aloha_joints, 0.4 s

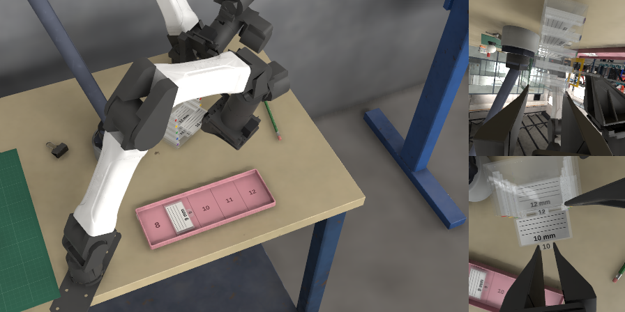R joints 55 30 81 73 71 75, 194 64 85, -30 14 -94, 35 94 2, 19. L joints 15 -26 143 78 20 -106, 135 129 115, -33 -88 -33, 94 -35 0, 50. Camera 480 -834 1127, -15 62 -77, 96 27 2
[0.262, -0.451, 2.493, 1.368, 0.353, -1.858, 0.66, 0.968, 0.516, 1.415, 1.272, 1.235, 1.315, 0.25]

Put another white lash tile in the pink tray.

[0.262, -0.451, 2.493, 1.368, 0.353, -1.858, 0.62, 0.863, 0.539, 1.382, 1.379, 1.361, 0.782, 0.21]
